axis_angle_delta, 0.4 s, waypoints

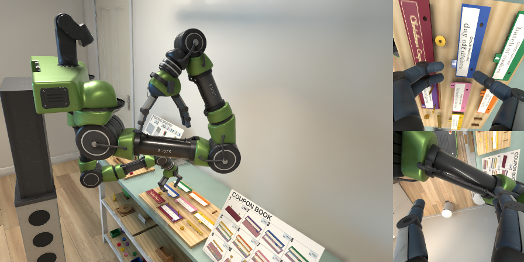R 233 -343 1450, 0 0 -100, 100 0 0, 126, tips 0 -75 146, 12 74 147, -12 74 147. L 504 146 864, 0 -1 -100, 99 16 -1, 48, tips 0 33 130, 12 -32 131, -12 -33 131. Base. Camera -65 -999 1707, 50 79 -35, 86 -51 6

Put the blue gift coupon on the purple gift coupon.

right position: 0.0 0.0 0.0
left position: 1.2 3.3 -1.8; rotation: 0.99 0.16 0.00 0.5; gripper: 4.8; thumb: 0.0 0.0 0.0; index: 0.0 0.1 0.0; middle: 0.0 0.1 0.0
base: 0.0 0.0 0.0
